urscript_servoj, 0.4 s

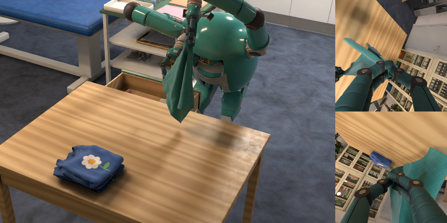R joints 152 54 -92 117 55 -84 -20, 604 -23 980, 87 1 -49, -26 86 -44, 0, tips 0 -5 146, 12 1 147, -12 4 147. L joints 167 44 -86 61 -97 101 69, 641 97 1187, 65 23 -72, 65 31 69, 0, tips 0 3 145, 12 -3 147, -12 -4 147. Torso joints 271. Base. Camera 2224 766 1978, -75 -36 -55, -45 89 2
servoj([2.6444, 0.9371, -1.6093, 2.0439, 0.9660, -1.4676, -0.3552]) # right
rq_move(255) # right
set_thumb([0.000, -0.005, 0.146]) # right
set_index([0.012, 0.001, 0.147]) # right
set_middle([-0.012, 0.004, 0.147]) # right
servoj([2.9111, 0.7655, -1.4997, 1.0651, -1.6983, 1.7651, 1.2034]) # left
rq_move(255) # left
set_thumb([0.000, 0.003, 0.145]) # left
set_index([0.012, -0.003, 0.147]) # left
set_middle([-0.012, -0.004, 0.147]) # left
set_torso([0.271])
set_base([0.000, 0.000, 0.0000])

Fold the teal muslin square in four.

servoj([2.6415, 1.0807, -1.5400, 2.0651, 1.0596, -1.4125, -0.7118]) # right
set_thumb([0.000, 0.011, 0.137]) # right
set_index([0.012, -0.012, 0.140]) # right
set_middle([-0.012, -0.011, 0.140]) # right
servoj([2.9116, 0.8220, -1.5102, 1.1792, -1.7007, 1.7878, 1.1949]) # left
set_thumb([0.000, -0.014, 0.136]) # left
set_index([0.012, 0.011, 0.140]) # left
set_middle([-0.012, 0.012, 0.140]) # left
